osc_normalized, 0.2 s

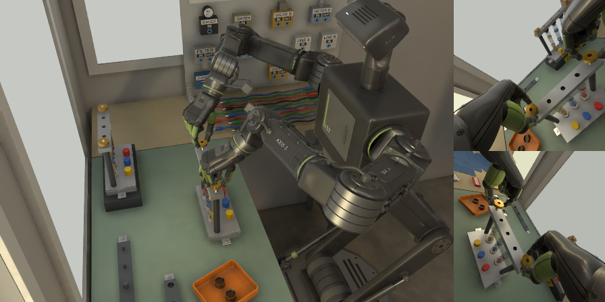R 464 -94 209, 3 3 -100, 82 57 4, 13, tips 15 27 124, 15 66 125, 6 45 63, -10 43 56, -22 42 50. L 464 84 209, 4 -1 -100, -98 18 -4, 13, tips 15 -27 124, 15 -66 125, 7 -45 62, -10 -43 56, -22 -41 51. Base. Camera 625 874 959, -18 -76 -63, -97 24 0

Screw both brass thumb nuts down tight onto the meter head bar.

[0.001, 0.000, -0.028, 0.000, 0.000, 0.000, 1.00, 0.000, 0.000, 0.000, 0.000, 0.000, 0.000, 0.000, 0.000, 0.000, 0.000, 0.000, 0.000, 0.000, 0.000, 0.000, -0.001, 0.001, -0.028, 0.000, 0.000, 0.000, 1.00, 0.000, 0.000, 0.000, 0.000, 0.000, 0.000, 0.000, 0.000, 0.000, 0.000, 0.000, 0.000, 0.000, 0.000, 0.000, 0.000, 0.000, 0.000]
